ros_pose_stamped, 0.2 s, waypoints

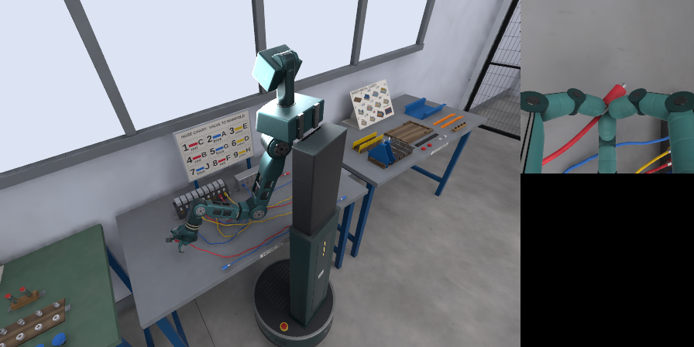R 342 414 80, 59 22 -78, 66 -68 31, 6, tips 0 -12 136, 10 6 134, -10 6 137. Base. Camera -491 653 1030, 57 -55 -62, -73 -68 -8
pose: {position: {x: 0.3421, y: 0.4141, z: 0.0800}, orientation: {x: 0.855, y: 0.398, z: 0.331, w: 0.028}}
gripper: {position: 0.0063}
thumb: {thumb_x: 0.0000, thumb_y: -0.0122, thumb_z: 0.1365}
index: {index_x: 0.0096, index_y: 0.0055, index_z: 0.1337}
middle: {middle_x: -0.0096, middle_y: 0.0055, middle_z: 0.1371}
base: {forward: 0.0000, left: 0.0000, turn_left: 0.000}

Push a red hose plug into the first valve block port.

pose: {position: {x: 0.3661, y: 0.3888, z: 0.0816}, orientation: {x: 0.881, y: 0.327, z: 0.337, w: 0.055}}
gripper: {position: 0.0000}
thumb: {thumb_x: 0.0000, thumb_y: -0.0085, thumb_z: 0.1340}
index: {index_x: 0.0087, index_y: 0.0048, index_z: 0.1334}
middle: {middle_x: -0.0047, middle_y: 0.0026, middle_z: 0.1336}
